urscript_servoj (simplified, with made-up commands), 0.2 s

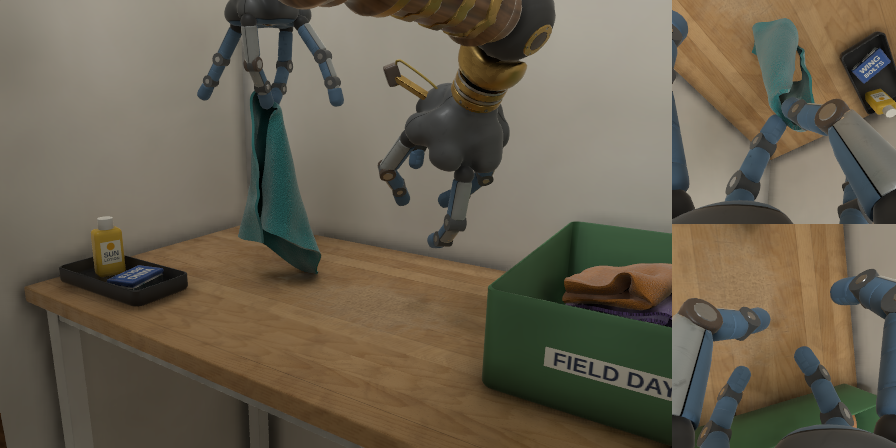R joints 10 -12 2 96 37 -67 27, 549 -188 183, 43 47 -77, 67 -74 -8, 42, tips 0 -32 179, 70 0 179, 0 30 179, -70 0 179. L joints -58 10 46 103 -8 -110 17, 559 91 316, 0 0 -100, -99 -13 0, 3, tips 0 11 180, 116 0 177, -2 -12 179, -129 0 171. Torso joints 755. Base. Camera -181 -481 339, 83 50 -25, 52 -86 0
right: servoj([0.1791, -0.2068, 0.0359, 1.6726, 0.6528, -1.1640, 0.4734])
right: rq_move(200)
right: set_thumb([0.000, -0.032, 0.179])
right: set_index([0.070, 0.000, 0.179])
right: set_middle([0.000, 0.030, 0.179])
right: set_ring([-0.070, 0.000, 0.179])
left: servoj([-1.0146, 0.1748, 0.7997, 1.8003, -0.1368, -1.9199, 0.3047])
left: rq_move(251)
left: set_thumb([0.000, 0.011, 0.180])
left: set_index([0.116, 0.000, 0.177])
left: set_middle([-0.002, -0.012, 0.179])
left: set_ring([-0.129, 0.000, 0.171])
set_torso([0.755])
set_base([0.000, 0.000, 0.0000])

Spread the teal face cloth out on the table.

right: servoj([0.1672, -0.2231, 0.0358, 1.6222, 0.7785, -1.1156, 0.3059])
right: set_middle([0.000, 0.029, 0.179])
left: servoj([-1.0176, 0.1765, 0.8029, 1.8027, -0.1389, -1.9241, 0.3385])
left: rq_move(255)
left: set_thumb([0.000, 0.000, 0.175])
left: set_index([0.115, 0.000, 0.177])
left: set_middle([0.000, 0.000, 0.173])
set_base([0.000, 0.000, 0.0002])
